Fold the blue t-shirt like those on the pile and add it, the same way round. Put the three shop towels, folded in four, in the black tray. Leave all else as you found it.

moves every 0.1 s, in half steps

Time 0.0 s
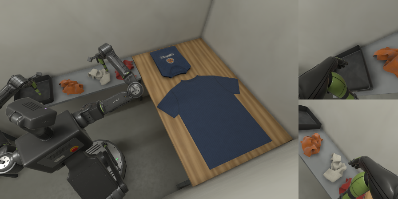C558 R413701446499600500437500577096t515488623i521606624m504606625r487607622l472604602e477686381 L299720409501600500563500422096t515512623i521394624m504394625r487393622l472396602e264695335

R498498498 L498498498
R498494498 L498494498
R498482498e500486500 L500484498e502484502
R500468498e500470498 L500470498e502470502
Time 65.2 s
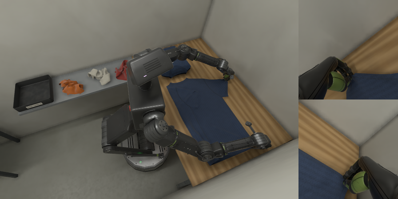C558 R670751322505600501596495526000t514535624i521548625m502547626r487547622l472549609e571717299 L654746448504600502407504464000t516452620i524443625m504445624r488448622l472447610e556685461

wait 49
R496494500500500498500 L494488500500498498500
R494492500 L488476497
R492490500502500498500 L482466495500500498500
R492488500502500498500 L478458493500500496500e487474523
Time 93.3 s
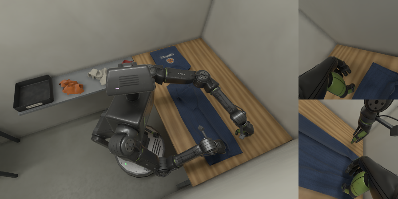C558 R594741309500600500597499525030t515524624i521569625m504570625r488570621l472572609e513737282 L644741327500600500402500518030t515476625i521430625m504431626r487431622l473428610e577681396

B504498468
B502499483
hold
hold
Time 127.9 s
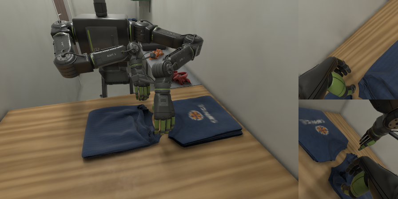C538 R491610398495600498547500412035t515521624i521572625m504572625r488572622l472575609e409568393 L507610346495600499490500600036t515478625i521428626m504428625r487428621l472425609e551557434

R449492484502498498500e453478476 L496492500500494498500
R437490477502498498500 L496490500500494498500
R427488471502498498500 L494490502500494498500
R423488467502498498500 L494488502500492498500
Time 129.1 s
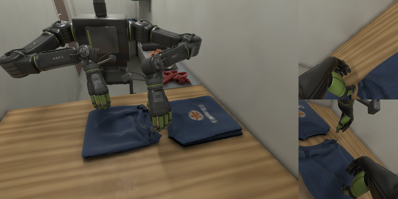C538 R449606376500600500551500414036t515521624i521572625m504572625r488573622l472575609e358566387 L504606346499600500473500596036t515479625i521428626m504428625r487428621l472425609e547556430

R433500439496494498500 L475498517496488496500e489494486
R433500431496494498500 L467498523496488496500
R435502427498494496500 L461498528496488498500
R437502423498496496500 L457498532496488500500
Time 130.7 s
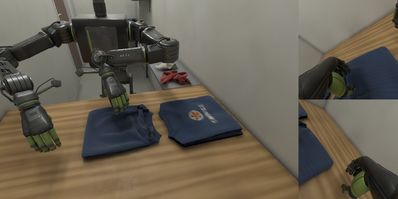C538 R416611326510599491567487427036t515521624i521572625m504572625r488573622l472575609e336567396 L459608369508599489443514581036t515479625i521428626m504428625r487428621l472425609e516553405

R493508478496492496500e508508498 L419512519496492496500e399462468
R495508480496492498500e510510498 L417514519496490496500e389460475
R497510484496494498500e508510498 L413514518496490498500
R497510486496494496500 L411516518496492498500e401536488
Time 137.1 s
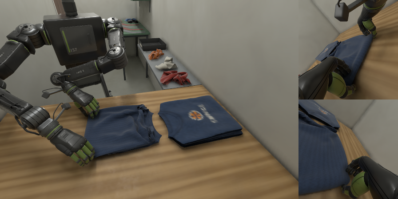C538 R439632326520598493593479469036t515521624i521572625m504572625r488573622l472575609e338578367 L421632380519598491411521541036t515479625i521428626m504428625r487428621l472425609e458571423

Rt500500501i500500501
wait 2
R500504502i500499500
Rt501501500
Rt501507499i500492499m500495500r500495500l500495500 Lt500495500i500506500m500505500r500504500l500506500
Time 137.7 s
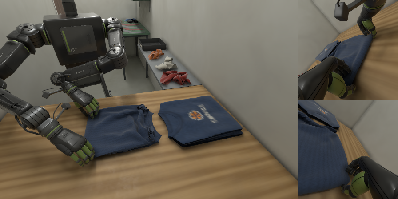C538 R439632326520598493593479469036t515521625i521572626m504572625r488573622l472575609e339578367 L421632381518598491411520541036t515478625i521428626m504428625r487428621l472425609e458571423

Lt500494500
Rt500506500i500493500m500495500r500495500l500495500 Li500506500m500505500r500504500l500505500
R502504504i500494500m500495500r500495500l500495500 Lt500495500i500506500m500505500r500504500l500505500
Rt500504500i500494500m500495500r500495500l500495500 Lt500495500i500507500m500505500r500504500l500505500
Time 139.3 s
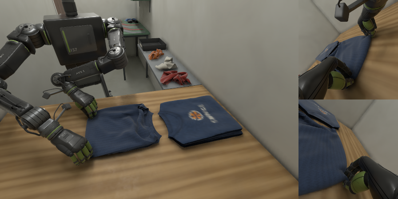C538 R439633326520598493593478469005t515535624i521559626m504551625r488548621l472551609e339579367 L422632380520598491411522540006t516460626i521439626m504440626r487448623l472450609e458571423

Rt504534484i498480492m501490495 Lt501484494i500510497m500505498r501499499l500496500
R498508502t504532484r500499500 Lt503472486i499518493m501509496r501499499
Ri501481492l500499500 Lt504463480i498524491m501513495r501504498l500498500
Rt504532484i502481492m500488494 Lt503465482r501506497
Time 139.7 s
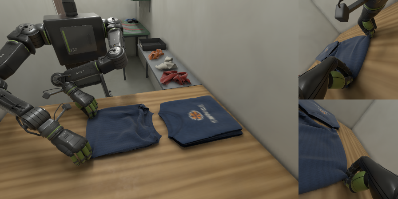C538 R439633326521598493593478469001t515539623i520557625m504552626r488548621l472550609e339579367 L422632380519598491411522540000t515454624i519440626m504441626r487447622l472447609e458571423

Ri500480492r500499500 Li501524491
Rm502488494 Lr501504498
Rt504532484 Lr500502499
R500508500i500479491
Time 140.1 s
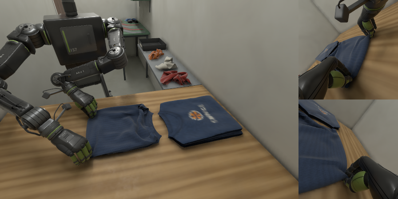C538 R439633327521598493593478469000t515539623i520556626m502551626r488547621l472550609e339579367 L421632380519598491411521541000t514453624i516439627m504441626r488451620l472447609e458571423

Rm503488494
R498508502
Rt504533483
R498508504m504488494 L500504504
hold
L500506504
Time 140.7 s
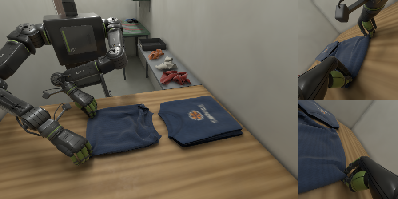C538 R439633326521598493593478469000t517540623i525555626m502549625r488547621l472550609e339579367 L421632380519598491411521541000t514453624i516439627m504441626r487451620l472447609e458571423

hold
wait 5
R500502504 L502500504
R500496504 L502492504e502506502
R504486504502500504500 L504484504e508498502
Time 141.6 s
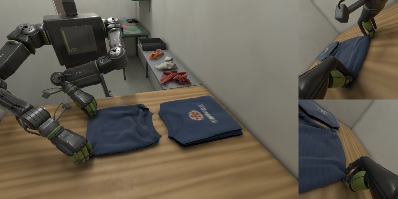C538 R439632326520598493593479469000t517541623i525555626m502548625r488547621l472550609e339578367 L422631380519598491411521541000t514453624i516439627m504441626r488451620l472447609e458572423

R506476504 L506476506e508482498
R508470506t502531484 L508472508502498502500e508472496
R508470506i494479491 L508470506e512470498
R510472504 L510472506e514476499
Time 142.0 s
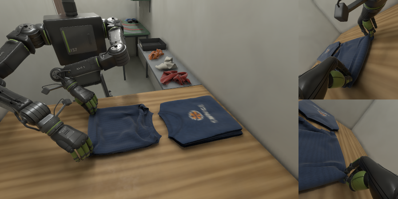C538 R441627327519598494593480469000t516543623i523557626m502548625r488547621l472550609e340576366 L423626381518598492411520540000t514453624i516439627m504441626r488452620l472447609e460567422

R514472503500500502500 L514474505e516480501
R518472505i497477490m503489495 L516474505500500502500e516478501
R520474505 L518476505e520478503
R520478505m502489494 L520476507e518480503
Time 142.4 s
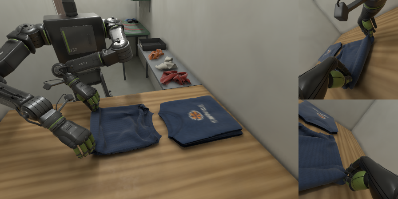C538 R444622328518598494593481469000t517543623i522556627m504549626r488547621l472550609e343573365 L426621381517598492410519540000t514453624i516439627m504441626r488452620l472447609e464562423

R520476505500500502500 L518478507
R516480505 L516482505
R512488503 L512488505
R506492502 L506492504
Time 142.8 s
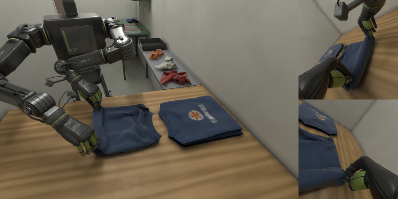C538 R448619328517598495593482469000t519542623i523557627m508549627r488547621l472550609e346572364 L430618382517598492411519540000t514453624i516439627m504441626r488452620l472447609e468560424

hold
hold
L502498502500500502500
hold
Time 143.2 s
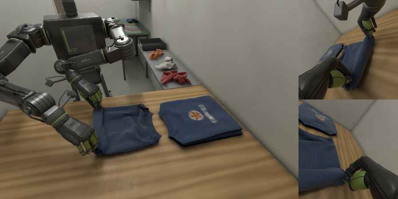C538 R448619328517598495593482469000t519542623i523557627m508549627r488547621l472550609e346572364 L430618382517598492410518540000t514453624i516439627m504441626r488452620l472447609e468559424

hold
hold
hold
hold
hold
L500498504
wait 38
R508492504 L506492504
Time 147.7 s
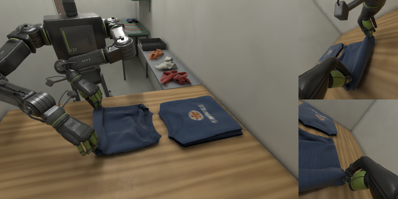C538 R448619328517598495593482469000t519542623i523557627m508549627r488547621l472550609e346572364 L430618382516598492410518540000t514453624i516439627m504441626r488452620l472447609e468559424

R514486505 L514486505
R524476509500500502500 L524478507
R530470509 L530472509502500502500e528474511
R534466509 L534468511e528458511
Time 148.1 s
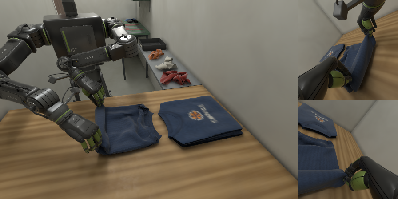C538 R452615329516599495594483469000t519542623i523557627m508549627r488547621l472550609e350570364 L435614383516598493410518541000t514453624i516438627m504441626r488452620l472447609e473556426

R534466511500500502500 L534468511e527450513
R532468511 L532468511500500502500e525446515
R534466509 L532466509e523442517
R534470511502500502500 L534468509502500502500e525446521
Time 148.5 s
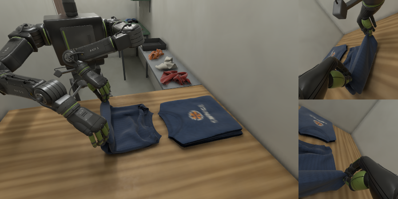C538 R460609330515599495594484469000t519542623i523557627m508549627r488547621l472550609e358566364 L442608385515599493410516541000t514453624i516438627m504441626r488452620l472447609e479545429

R534464511 L534466509502500502500e525448523
R534466509500500502500 L534470511502500502500e523448525
R532468509 L532470509e519450525
R526474509 L526474507500500502500e515464521
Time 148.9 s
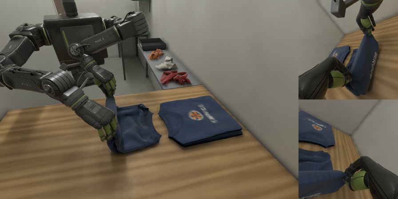C538 R466602332514599496594485469000t519542623i523557627m508549627r488547621l472550609e365562365 L448602386514599494410515541000t514453624i516438627m504441626r488452620l472447609e483533434

R516482507 L516482507
R508488504 L508490506
hold
R500498502500500502500
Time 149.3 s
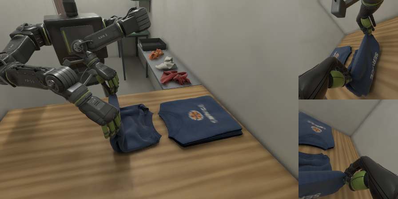C538 R469599333514599496594485469000t519542623i523557627m508549627r488547621l472550609e368561366 L452599387513599494410514541000t514453624i516438627m504441626r488452620l472447609e485531436

hold
hold
hold
hold
R498498500
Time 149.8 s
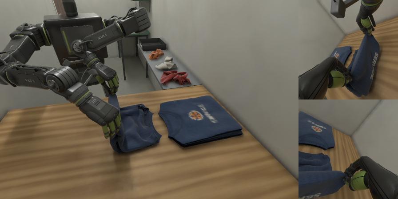C538 R469600333513599496594486469000t519542623i523557627m508549627r488547621l472550609e368561366 L451599387513599494410514541000t514453624i516438627m504441626r488452620l472447609e485531436

hold
R498498500
hold
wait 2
R496496502 L498498502
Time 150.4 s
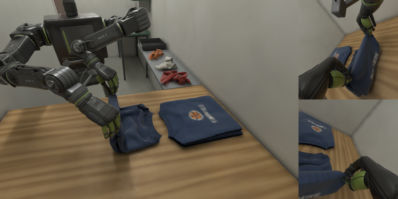C538 R469600332513599496594486469000t519542623i523557627m508549627r488547621l472550609e368561366 L451599387513599494410514541000t514453624i516438627m504441626r488452620l472447609e485531436

R490496502 L492498500 B501501502
R482496501500502500500 L486498501500502500500 B503502504
R476498499500504500500 L482498501 B505504506
R470500497500504500500 L476498501500502500500 B506505508
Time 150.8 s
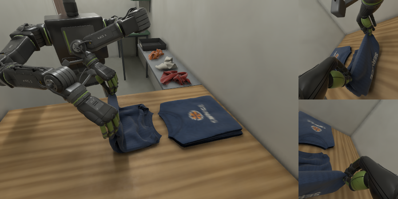C538 R468599332513599496594486468000t519542623i523557627m508549627r488547621l472550609e367561364 L451599386513599494410514541000t514453624i516438627m504441626r488452620l472447609e485531435

R464498498500504500500 L470498501500504500500 B507506510
R456496498500504500500 L466498501500506500500 B509506512
R450496498500506500500 L460498502500506500500 B510507513
R444498496500506500500e444498492 L456498500500506500500 B511508514
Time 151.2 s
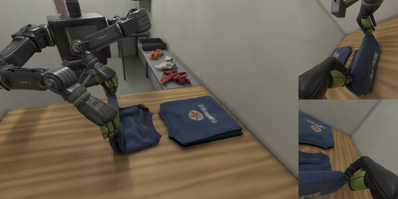C538 R468600332513599496594486468000t519542623i523557627m508549627r488547621l472550609e365562360 L451599386513599494410514541000t514453624i516438627m504441626r488452620l472447609e486532434

R440498495500506500500e442494492 L452498500500506500500 B511509515
R438496497500506500500 L452498500500506500500 B512509517
R436498497500508500500 L450498500500506500500 B512510518
R434496497500508500500 L448498500500508500500 B513510518
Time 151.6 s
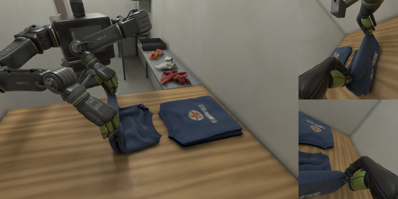C538 R468599332514599495594485468000t519542623i523557627m508549627r488547621l472550609e364561355 L451599386514599494410515541000t514453624i516438627m504441626r488452620l472447609e487532431

R434498497500506502500 L446498500500508502500 B513510517
R434498495500506502500 L448498500500508502500e461498482 B513510517
R436498495500508500500 L450498500500506500500 B512510517
R438496497500508500500 L450498500500506500500 B512509517
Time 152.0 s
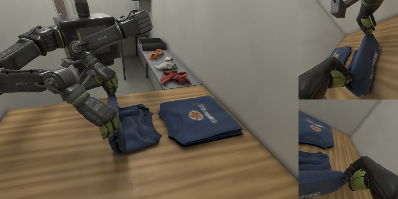C538 R468600332514599495594485468000t519542623i523557627m508549627r488547621l472550609e363561351 L450599386513599495410514541000t514453624i516438627m504441626r488452620l472447609e488532430

R442496498500506502500 L452498502500506500500 B511508516
R446498496500504502500 L458498502500506500500 B511508514
R452498498500504500500 L462498500498506500500 B510508513
R458498498500504500500 L466498501 B508507511
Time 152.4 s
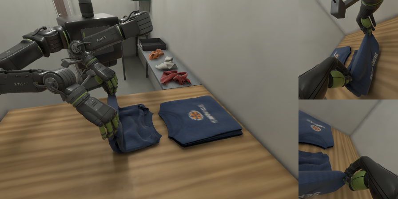C538 R468600332514599495594486469000t519542623i523557627m508549627r488547621l472550609e363561349 L451599386513599494410514541000t514453624i516438627m504441626r488452620l472447609e488533428

R464496500500504500500 L472498503500504500500 B507505510
R470496501500504500500 L476498503 B506504508
R478498499 L482498501500502500500 B504503506
R486498499 L488498501 B503502503
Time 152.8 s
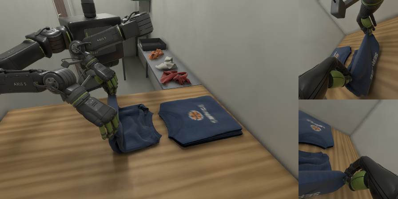C538 R468600332513599495594486469000t519542623i523557627m508549627r488547621l472550609e363561349 L450599386513599495410514541000t514453624i516438627m504441626r488452620l472447609e488534428

L494498504500502500500
L498498504
hold
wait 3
R500496502 L500496502
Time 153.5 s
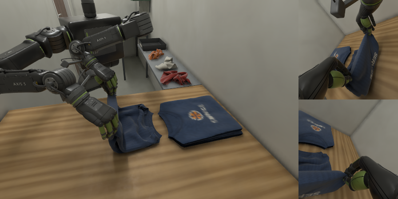C538 R468599332513599495594486469000t519542623i523556627m508549627r488547621l472550609e363560349 L450599386513599495410514542000t514453624i516438627m504441626r488452620l472447609e489534428

R500486502e498488500 L500486504e498488498
R500468504e498472500 L500470504e498472498
R500454504e500458500 L500456504e498458500
R500446504e500456500 L500446504e498454500
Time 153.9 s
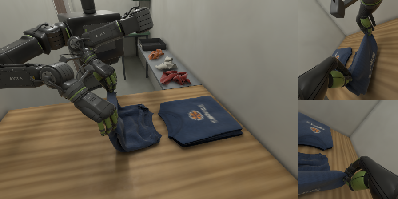C538 R468594332513599495594486469000t519542623i523557627m508549627r488547621l472550609e363555349 L450593386513599495410514542000t514453624i516438627m504441626r488452620l472447609e489528428

R500442502e500454500 L500444502e500454500
R500448502e500454500 L500448502e498454500
R500458502e500458500 L500458504e498460500
R500462502e500464500 L500462504e498464498
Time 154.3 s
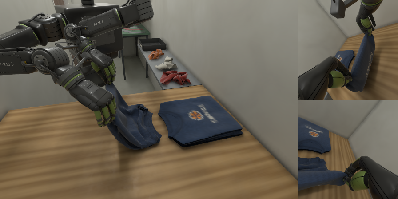C538 R468583331513599495594486469000t519542623i523557627m508549627r488547621l472550609e363545348 L450583386513599495410514542000t514453624i516438627m504441626r488452620l472447609e489519428

R500456504e500460500 L500458504e498460498
R500456504e498456500 L500456504e498458498
R500466504e498460500 L500466504e496462498
R500480502e498476500 L500480504e496478496
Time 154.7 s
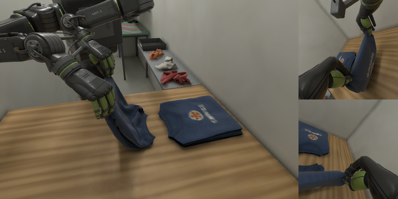C538 R468575332513599495594486469000t519542623i523557627m508549627r488547621l472550609e363537348 L450575386513599495410514542000t514453624i516438627m504441626r488452620l472447609e489510428

hold
hold
hold
hold
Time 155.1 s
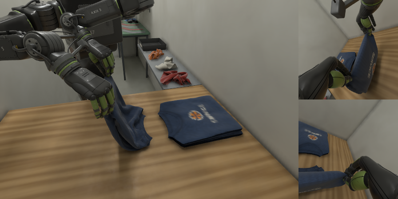C538 R468575331513599495594486469000t519542623i523557627m508549627r488547621l472550609e363536349 L450574386513599495410514542000t514453624i516438627m504441626r488452620l472447609e489509428

R500494504
hold
hold
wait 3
R504488504 L504488504
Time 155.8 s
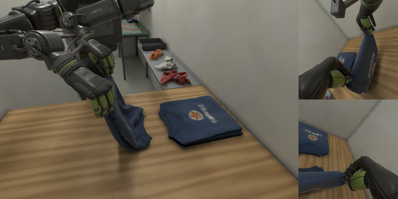C538 R468575331513599495594486469000t519542623i523557627m508549627r488547621l472550609e363536349 L450574386513599495410514542000t514453624i516438627m504441626r488452620l472447609e489509428

R510478504 L510478504
R518466503500500502500 L516470505500500502500
R522460505 L520464505
R526454507500500502500 L526456505500500502500
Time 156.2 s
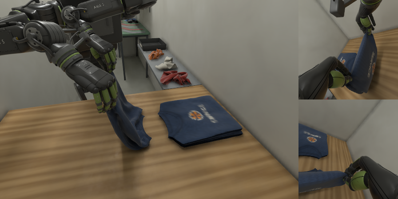C538 R471569332513599495594487469000t519542623i523557627m508549627r488547621l472550609e367534347 L453568386512599495410514542000t514453624i516438627m504441626r488452620l472447609e492506430

R528454507502500502500 L528454507502500504500
R530452505502500502500 L530454507e527472523
R530454507500500502500 L532454507500498502500e521460527
R532454509500500502500 L532454507500498502500e519454531
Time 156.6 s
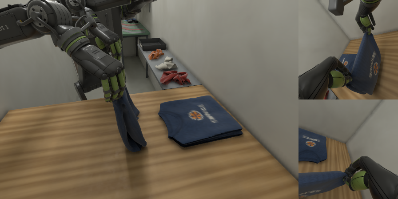C538 R477560332511599497594488469000t519542623i523557627m508549627r488547621l472550609e375530346 L459560386511599495410511542000t514453624i516438627m504441626r488452620l472447609e498499435

R532456509500500504500 L532456509502500504500e521462531
R534456507 L532458509
R536458506500500502500 L536460508500500502500
R536460508502500502500 L536462508500498502500e521474531
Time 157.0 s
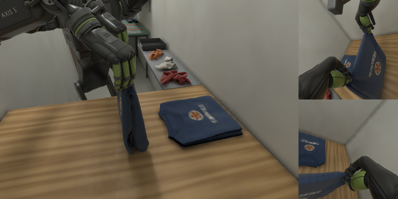C538 R485551333509600497594491469000t519542623i523557627m508549627r488547621l472550609e384526346 L467550388508600496410509542000t514453624i516438627m504441626r488452620l472447609e504493442

R538462508 L536462508e516460537
R538462510500500502500 L538462510502500502500e514456541
R538462510 L540464510e516462543
R542464510500500502500 L542466510500500502500e520476539
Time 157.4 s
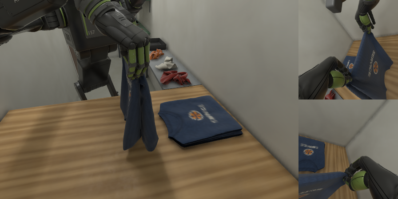C538 R493543335507600498595492469000t519542623i523557627m508549627r488547621l472550609e394521347 L476543389507600497409508542000t514453624i516438627m504441626r488452620l472447609e507484451

R542466510 L543466512500500502500e523488535
R540470510500500502500 L541470512500500502500e525494531
R536474510 L536474510500500502500
R528478509 L528480509502500502500
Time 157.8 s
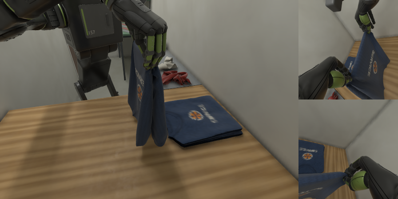C538 R502537336506600498595494469000t519542623i523557627m508549627r488547621l472550609e405517350 L484537391505600497409506542000t514453624i516438627m504441626r488452620l472447609e512482458

R520482507500502500500 L520484507
R510490506 L510490506
hold
hold
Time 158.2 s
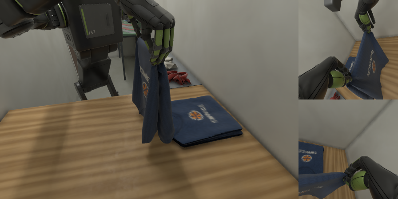C538 R505535337505600498595494468000t519542623i523556627m508549627r488547621l472550609e408515351 L488535391505600498409505542000t514453624i516438627m504441626r488452620l472447609e513482460

hold
hold
hold
hold
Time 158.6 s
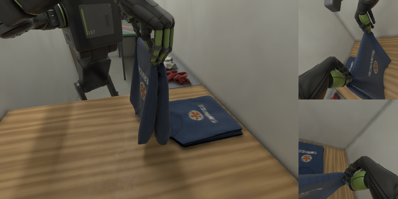C538 R505535337505600498595494468000t519542623i523557627m508549627r488547621l472550609e408516351 L487535391505600498409505542000t514453624i516438627m504441626r488452620l472447609e513482460

hold
hold
hold
hold
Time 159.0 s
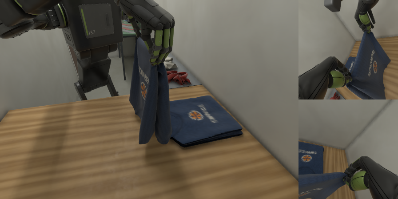C538 R505535337505600498595494468000t519542623i523557627m508549627r488547621l472550609e408516351 L487535391505600498409505542000t514453624i516438627m504441626r488452620l472447609e513482460

hold
hold
hold
hold
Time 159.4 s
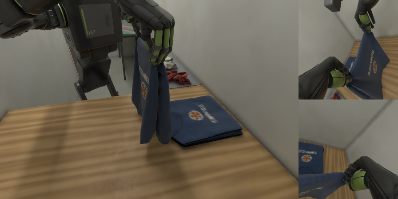C538 R505535337505600498595494468000t519542623i523557627m508549627r488547621l472550609e408516351 L487535391505600498409505542000t514453624i516438627m504441626r488452620l472447609e513482460

hold
hold
hold
hold
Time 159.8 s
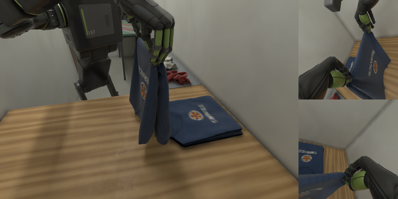C538 R505535337505600498595494468000t519542623i523557627m508549627r488547621l472550609e408516351 L487535391505600498409505542000t514453624i516438627m504441626r488452620l472447609e513482460

hold
hold
hold
hold
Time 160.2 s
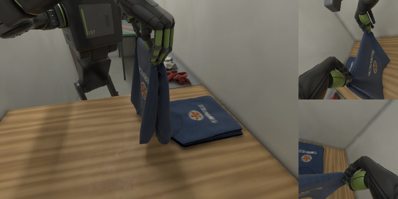C538 R505535337505600498595494468000t519542623i523557627m508549627r488547621l472550609e408516351 L487535391505600498409505542000t514453624i516438627m504441626r488452620l472447609e513482460

hold
hold
hold
hold
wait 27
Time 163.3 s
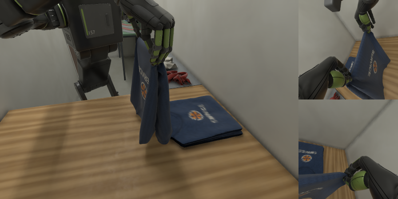C538 R505535337505600498595494468000t519542623i523556627m508549627r488547621l472550609e408516351 L487535391505600498409505542000t514453624i516438627m504441626r488452620l472447609e513482460

R506500504 L506500506
R514502505 L512504507
R520508509 L520508511
R524510511 L527510513
